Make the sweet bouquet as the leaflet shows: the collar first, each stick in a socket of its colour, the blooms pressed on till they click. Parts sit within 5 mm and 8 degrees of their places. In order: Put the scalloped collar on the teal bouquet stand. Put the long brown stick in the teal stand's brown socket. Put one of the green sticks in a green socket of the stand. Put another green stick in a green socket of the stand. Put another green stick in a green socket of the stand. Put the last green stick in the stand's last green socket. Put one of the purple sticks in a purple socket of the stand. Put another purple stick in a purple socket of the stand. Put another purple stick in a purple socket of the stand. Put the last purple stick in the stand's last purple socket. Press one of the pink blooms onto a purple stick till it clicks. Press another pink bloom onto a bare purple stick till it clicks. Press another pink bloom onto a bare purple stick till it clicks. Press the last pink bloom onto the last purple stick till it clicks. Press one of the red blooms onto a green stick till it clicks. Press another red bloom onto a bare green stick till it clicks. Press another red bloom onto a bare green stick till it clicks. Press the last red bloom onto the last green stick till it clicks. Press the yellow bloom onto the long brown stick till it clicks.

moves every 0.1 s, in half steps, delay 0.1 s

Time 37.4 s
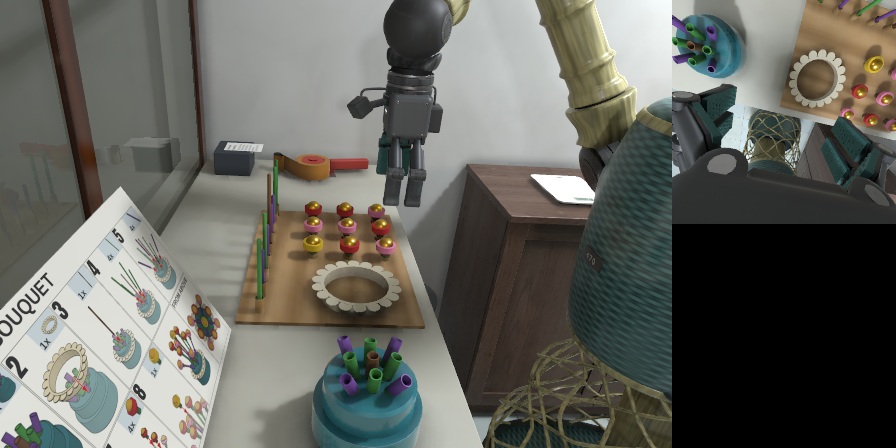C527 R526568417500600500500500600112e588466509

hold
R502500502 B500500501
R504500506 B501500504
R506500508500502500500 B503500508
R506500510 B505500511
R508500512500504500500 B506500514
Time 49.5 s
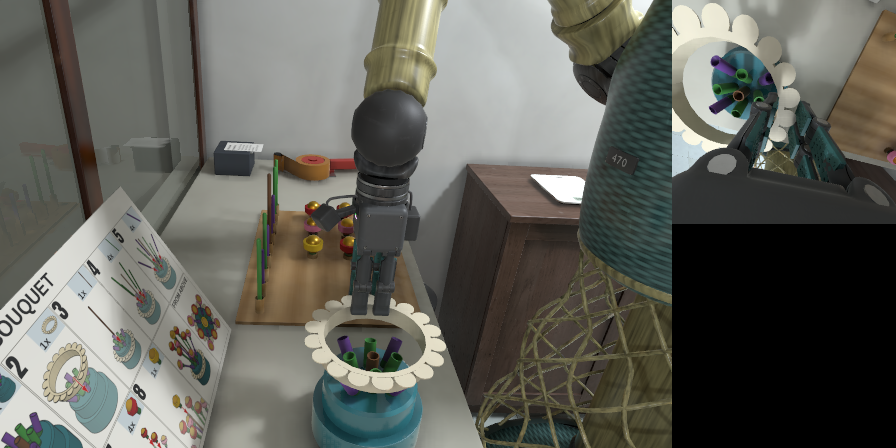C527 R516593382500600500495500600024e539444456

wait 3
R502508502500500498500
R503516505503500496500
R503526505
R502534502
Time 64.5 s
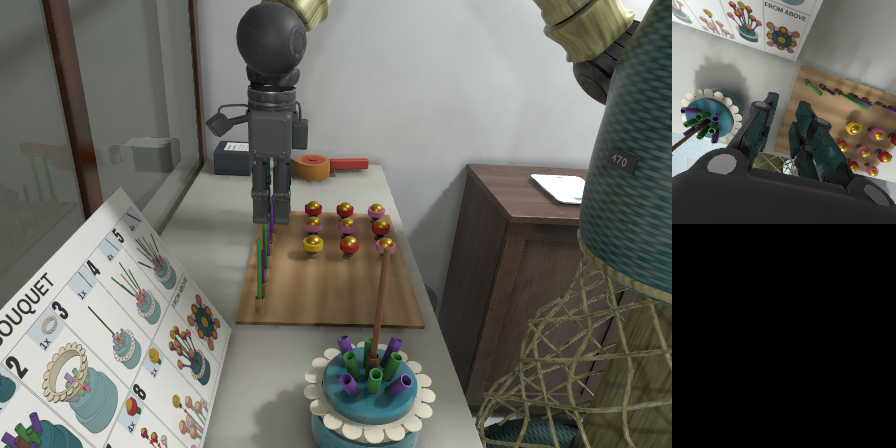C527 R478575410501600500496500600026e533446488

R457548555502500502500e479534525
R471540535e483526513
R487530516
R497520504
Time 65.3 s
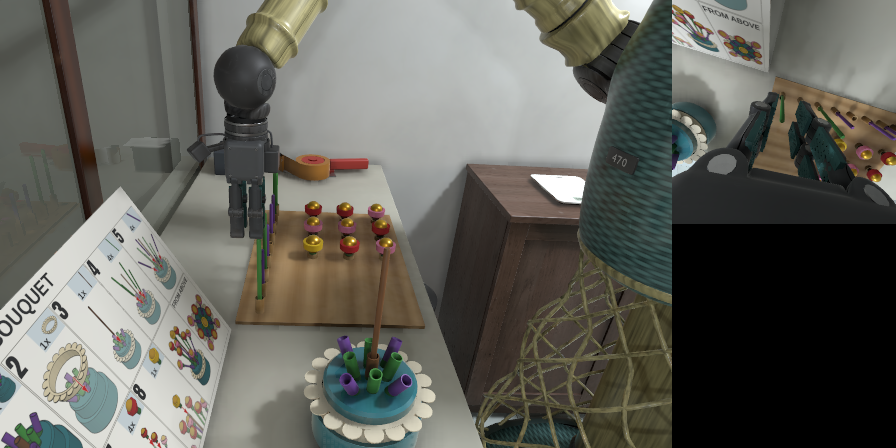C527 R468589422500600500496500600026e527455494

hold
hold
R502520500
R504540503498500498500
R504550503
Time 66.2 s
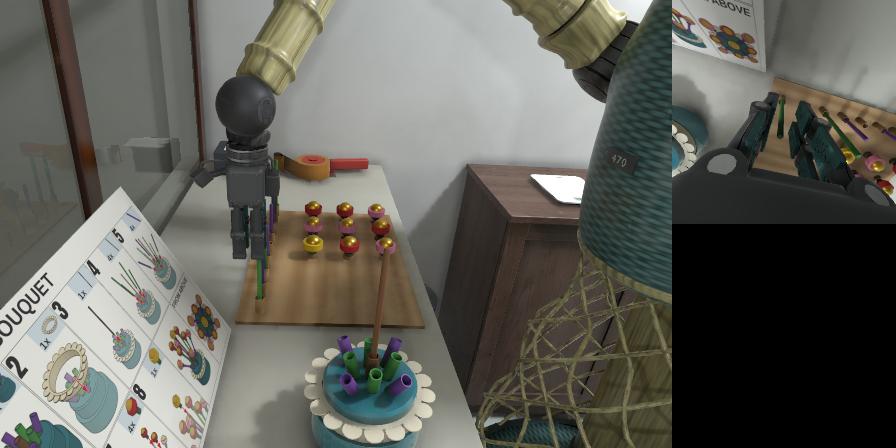C527 R469599423501600500496500600026e524460491

R500500500500500500474
hold
hold
hold
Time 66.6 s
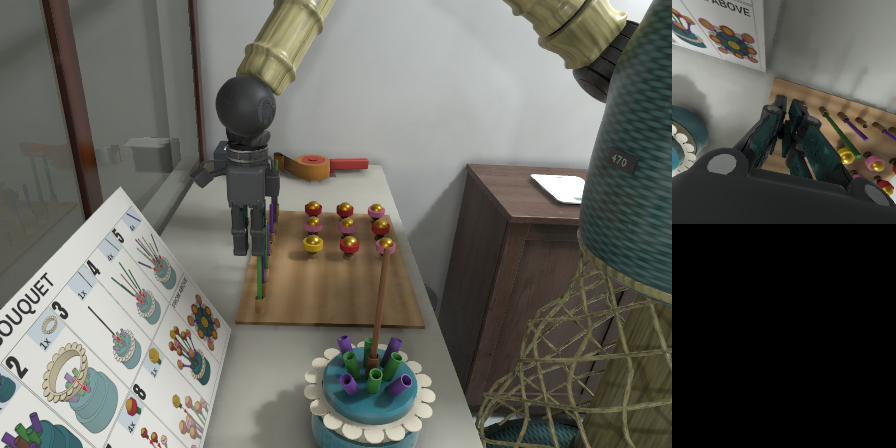C527 R469599423501600500496500600007e524460491

R500496500
R500482500e504494509
R500462498e512484514
R501442496e518472513
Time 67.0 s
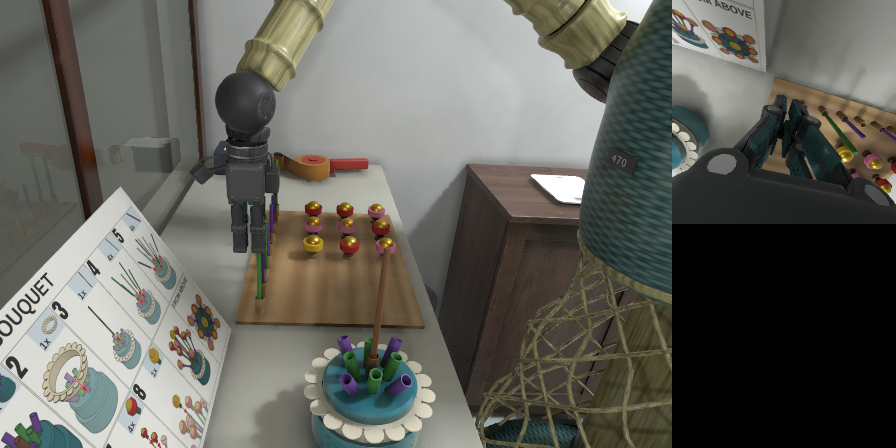C527 R469598423501600500496500600007e524459492

R500430488e521468508
R501430462502500500500e517470483
R502436433504500501500e514476456
R510446412506500499500e512480433
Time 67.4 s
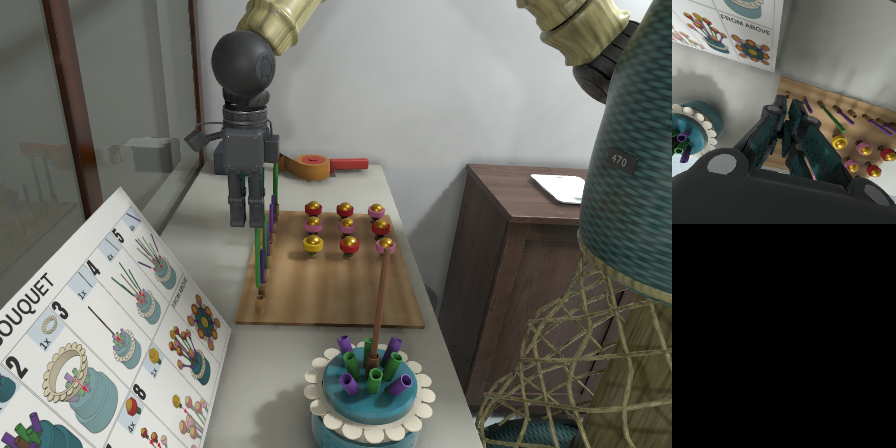C527 R469584419501600500496500600007e528453493

R515454405508500499500e513486421
R522460404510500502500e514486415
R526466403510500502500e516490411
R532470402510500502500e519492408
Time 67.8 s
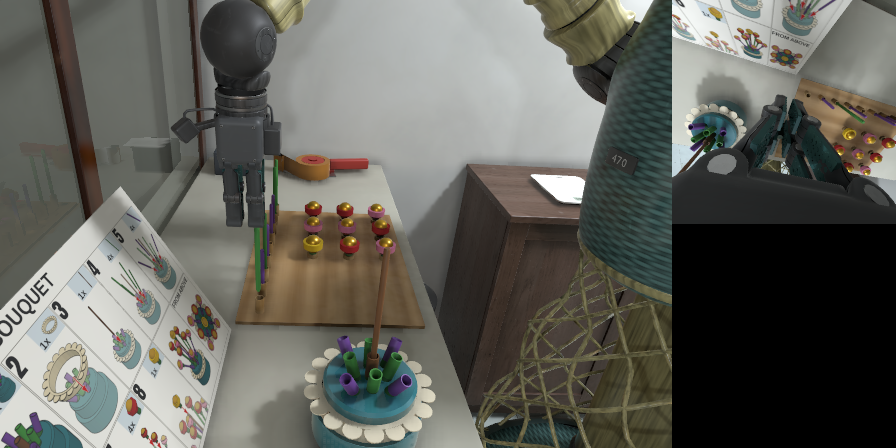C527 R473573397500600507496493600007e531449476

R538474403510500500500e523496411
R544476406510500500500e525496409
R549480409512500500500e528498412
R555482410512500502500e530500414
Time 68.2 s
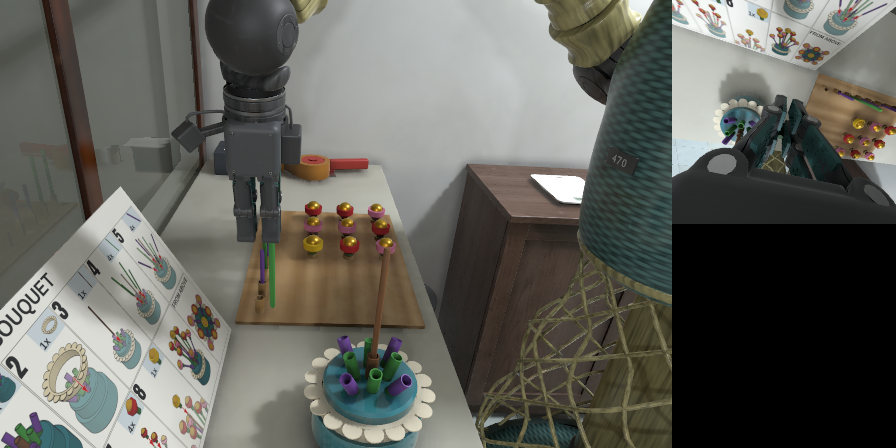C527 R481567377500599515496485599007e536448456

R561484412510500502500
R566486419510500500500
R573488424510500500500
R580492431508500501500e538498438
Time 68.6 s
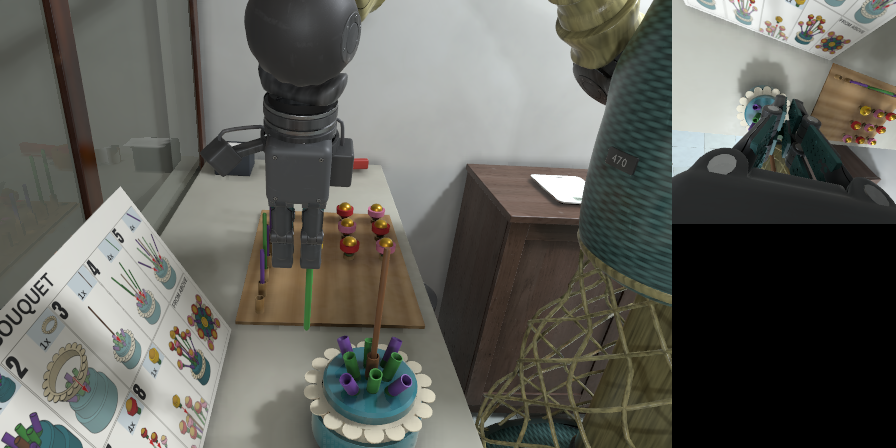C527 R494564358499597524496476597007e543448438

R583498438506500501500e520506459
R575506455e501512482
R562512473500500498500e489514496
R536518490e480518507
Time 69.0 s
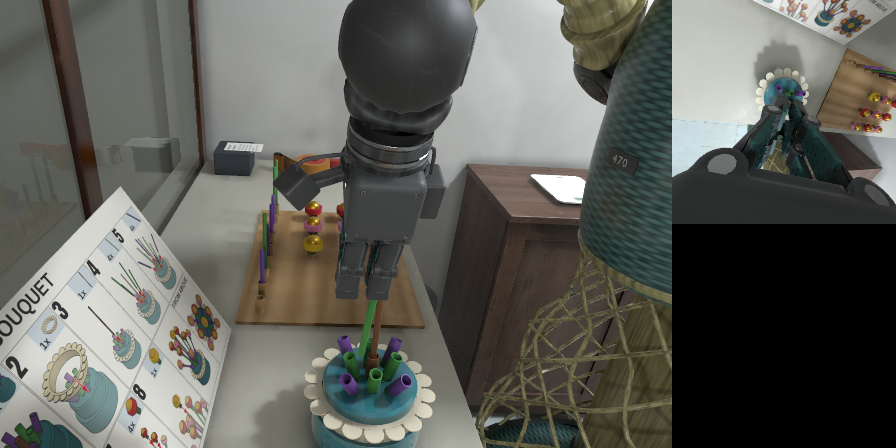C527 R511564346498596528497472596007e549448428

R514522501e478520510
R503520505e482514507
R501512504
R500504502
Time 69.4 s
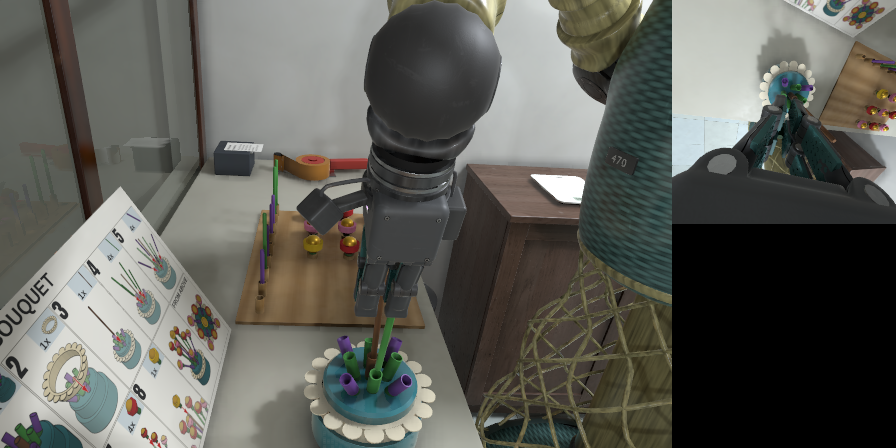C527 R515568346499596528496472596007e545452429

hold
R500500500
hold
hold
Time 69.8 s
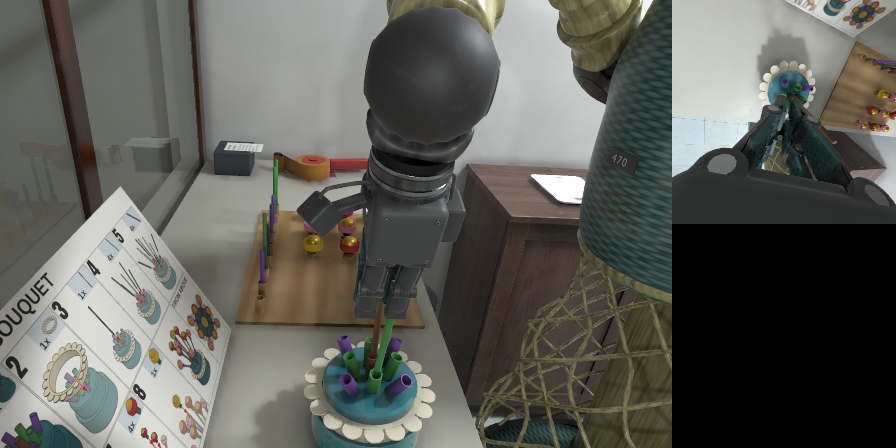C527 R515568346499596527496473596007e545452429

R499506504
R499514508500500498500
R498518510
R499520508
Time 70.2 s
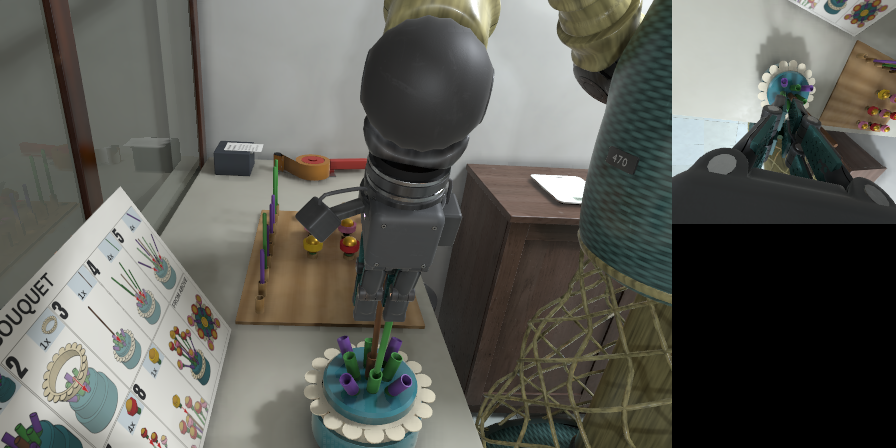C527 R514570347500596528496472596007e544452429

R501524508
R501528508
R501530508e492512501
R501528508e490514500
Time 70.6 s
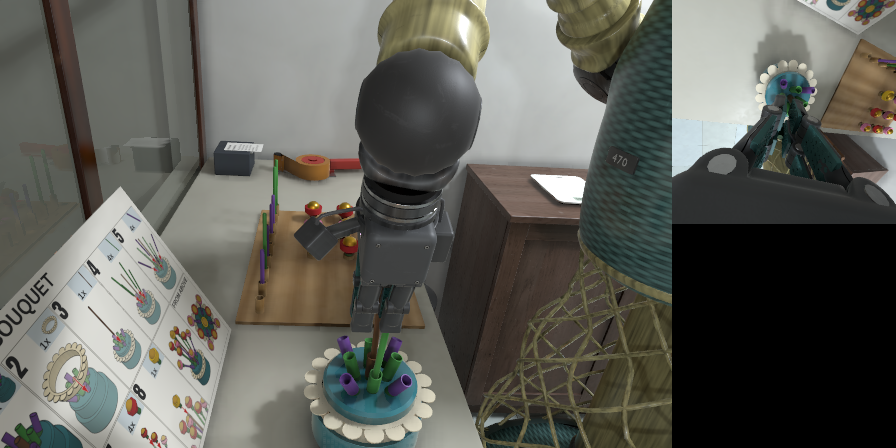C527 R514575349500596528496472596007e543454429

R501516504
hold
hold
hold
